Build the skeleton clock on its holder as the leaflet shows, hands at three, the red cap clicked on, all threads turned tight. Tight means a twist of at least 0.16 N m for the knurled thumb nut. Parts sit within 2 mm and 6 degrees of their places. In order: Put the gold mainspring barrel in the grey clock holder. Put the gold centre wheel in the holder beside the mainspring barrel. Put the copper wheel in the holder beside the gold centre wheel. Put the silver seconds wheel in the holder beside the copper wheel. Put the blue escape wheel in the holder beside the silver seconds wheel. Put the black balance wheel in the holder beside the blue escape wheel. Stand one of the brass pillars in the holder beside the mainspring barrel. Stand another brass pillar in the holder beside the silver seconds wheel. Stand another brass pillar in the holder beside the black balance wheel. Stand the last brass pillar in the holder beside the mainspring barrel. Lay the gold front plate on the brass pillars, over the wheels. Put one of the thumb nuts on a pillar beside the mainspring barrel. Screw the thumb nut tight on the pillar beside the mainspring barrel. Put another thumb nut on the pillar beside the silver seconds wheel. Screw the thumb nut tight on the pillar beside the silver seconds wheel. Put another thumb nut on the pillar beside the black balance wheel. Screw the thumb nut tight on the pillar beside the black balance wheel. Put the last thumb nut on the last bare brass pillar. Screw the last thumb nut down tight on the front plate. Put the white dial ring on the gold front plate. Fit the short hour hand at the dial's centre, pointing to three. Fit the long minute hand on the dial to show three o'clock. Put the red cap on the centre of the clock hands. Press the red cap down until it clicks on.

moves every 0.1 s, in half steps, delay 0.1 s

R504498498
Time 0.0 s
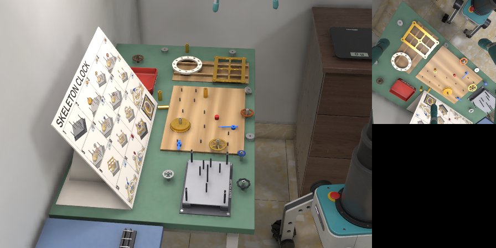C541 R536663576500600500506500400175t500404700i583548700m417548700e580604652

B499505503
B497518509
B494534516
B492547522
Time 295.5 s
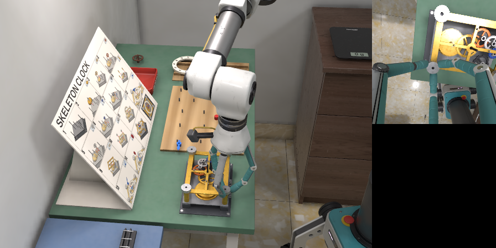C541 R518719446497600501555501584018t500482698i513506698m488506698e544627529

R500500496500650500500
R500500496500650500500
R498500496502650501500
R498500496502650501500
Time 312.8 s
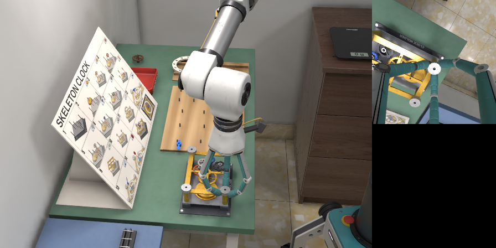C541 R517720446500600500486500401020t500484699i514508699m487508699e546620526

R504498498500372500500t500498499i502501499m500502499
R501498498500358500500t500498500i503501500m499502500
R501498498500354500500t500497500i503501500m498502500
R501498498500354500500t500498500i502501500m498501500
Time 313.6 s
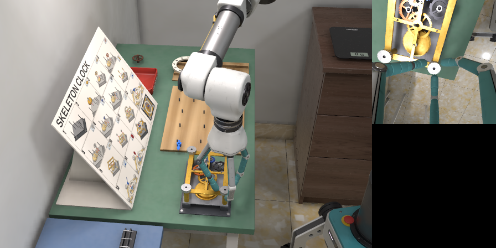C541 R517720445500600500596499472030t500479699i519510699m482511699e544626528

R503498499500354500500t500499500
R503500499500354500500
R501498498500352500500t500499500
R503498499500352500500
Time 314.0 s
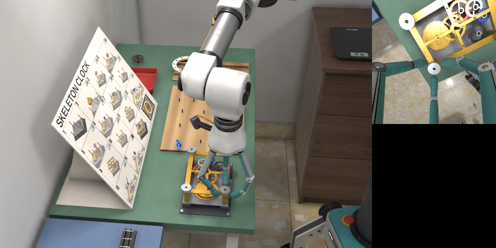C541 R517720445500600500585500552032t500478699i520511699m481511699e544629529

R504498498500352500500e500510500
R503498499500354500500
R502498497500352500500
R504498498500360500500
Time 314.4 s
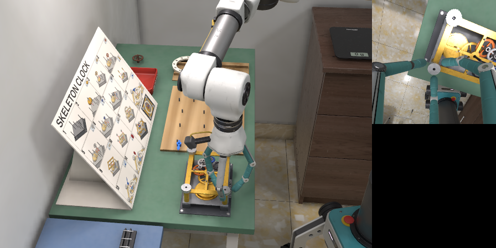C541 R517720445500600500519500598033t500477699i520511699m481511699e543630529

R503498499500398500500
hold
hold
hold
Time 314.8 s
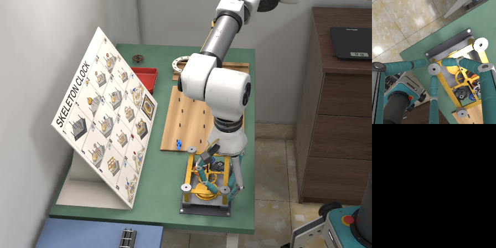C541 R517720445500600500457500590033t500477699i520511699m481511699e543632529

hold
hold
R503498499500502500500t500503500i496498500m503498500
R503498499500504500500
R503498499500508500500t500503501m503498501
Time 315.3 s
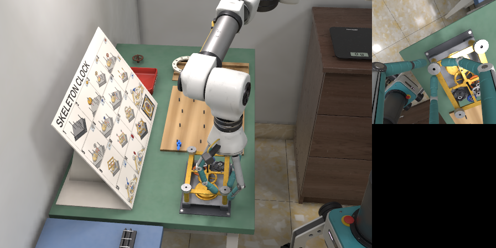C541 R517720445500600500456500590029t500479699i518510699m482511699e543632529

R501498498500510500500t500503501i496498501m503498501
R501498498500516500500t500504500i497498500m503498500
R501498498500526500500t500504499i495497499m505497498
R503498499500560500500t500509497i488493495m512493495
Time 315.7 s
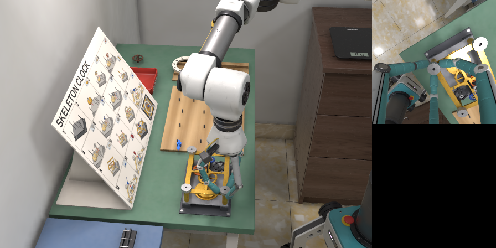C541 R517720445501600500462500592022t500483700i515508700m485509700e543632529

R503498499499598502500m512493495
R504498498499626502500t500509497i486494495m512492495
R504498498500640500500t500509497i485495495m513491495e502488497
R503498499500644500500t500510497i484494495m514490495
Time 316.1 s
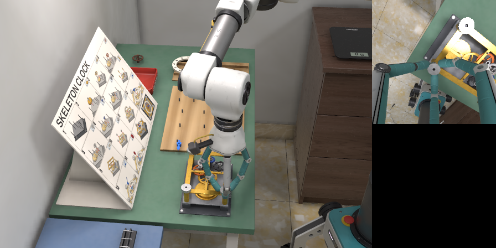C541 R517720445500600499514501599019t500484699i515507699m487509699e543631530

R504498498500644500500i483494494
R504498498502644501500m514489494
R504498498500644500500
R504498498500646500500
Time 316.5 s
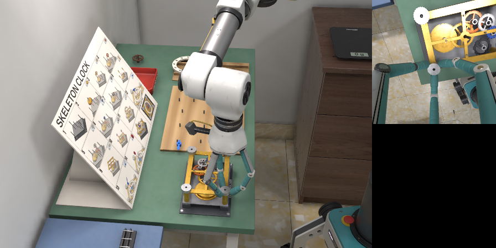C541 R517720446500600500581500559019t500485699i514507699m487508699e543629529

R504498498500646500500t500512496i480493493m517488493
R502498497500646500500t500514495i478492492m519487492
R502498497500644500500i477492491e504486486
R502498497500644500500
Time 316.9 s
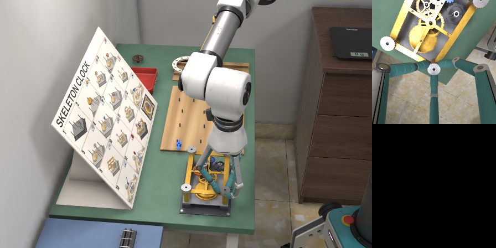C541 R517720446500600500598500481018t500485698i514507699m487508699e544627529

R502498497500644500500m519486491
R502498497500644500500t500514495m520486491
R501498498500644500500
R501496498500646500500
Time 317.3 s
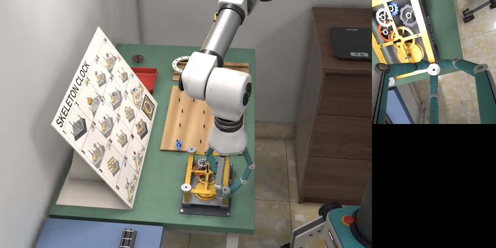C541 R517720446500600500554500416018t500485698i514507699m486508699e545624527

R501498498502638501500t500516494i476492490m522486490
R501498498502600501500
R501498498500556500500t500513496i479494492m519487492
Rt500515495i476492491m522485491
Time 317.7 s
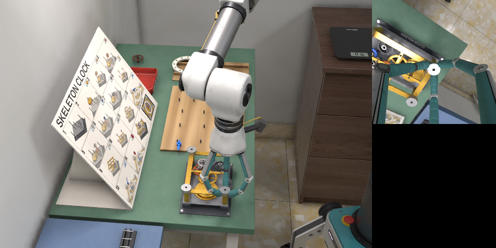C541 R517720445500600501487501401018t500485698i513507699m486508699e545622526

Rt500517494i474491490m524484489
Rt500515495i477492491m521486491
Rt500517494i475491490m523485490
R501496498502496501500t500508498i487495496m512492496
R499496497502490501500t500500499i500500501m501500500
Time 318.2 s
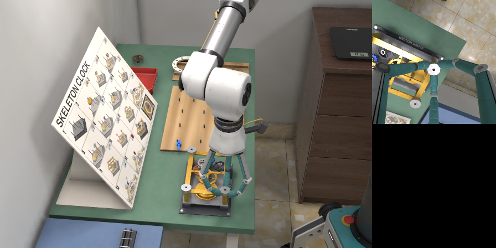C541 R517720445500600500482500402018t500485698i513507699m486508699e545621526

R499496497502464501500t500499500i501500500m499500500
R499498497500422500500t500499500i501501500m499501500
R501498498500384500500t500499500i501501499m498501500
R500498500500362500500t500499500i502501500m498502500
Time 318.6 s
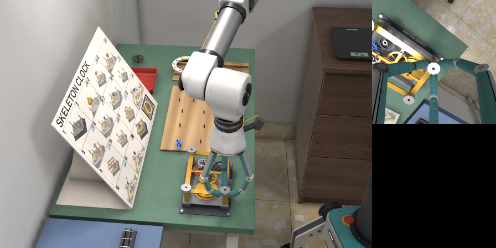C541 R517720445500600500507500400023t500482699i515509699m485508699e545622526

R503498499500356500500t500498500i502501500m497502500
R503498499500354500500t500499500i502501500
R503498499500352500500i501500499
R503500499500352500500t500499500i501501500m499501500e498512503
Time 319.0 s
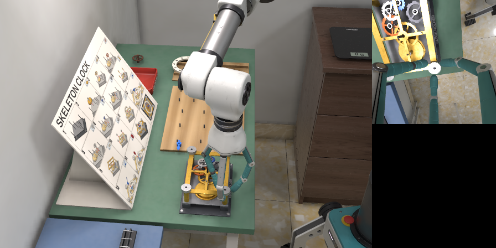C541 R517720445500600500577500436028t500480699i518510699m482510699e544625528

R503498499500352500500t500498500i501501500m499501500
R503498499500352500500t500498501
R503498499500352500500t500498501i501501500
R503498499500352500500m499500500
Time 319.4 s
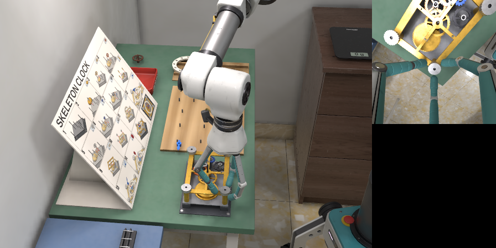C541 R517720445500600500599500514031t500478699i519511699m481511699e544627528

R503498499500352500500
R502498497500350500500
R502498497500350500500
R504498498500352500500
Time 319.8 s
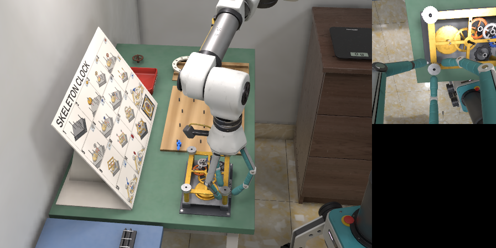C541 R517720445500600500556500583033t500478700i519511699m480511699e543629529

R503498499500352500500
R503498499500352500500
R503498499500352500500
R503500499500352500500
